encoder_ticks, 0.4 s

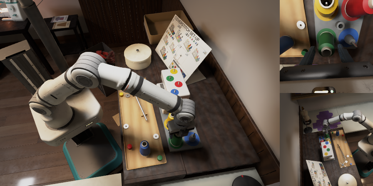R joints -43 45 76 0 59 -115, 533 441 985, 0 0 -100, 38 93 0, 60. Torso joints 537. Base. Camera 721 135 1762, -52 31 -80, 57 82 -5
1558,2557,2913,2048,2721,741,60,537,0,0,2048

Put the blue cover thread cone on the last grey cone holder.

1582,2454,3004,2048,2732,717,60,537,0,0,2048
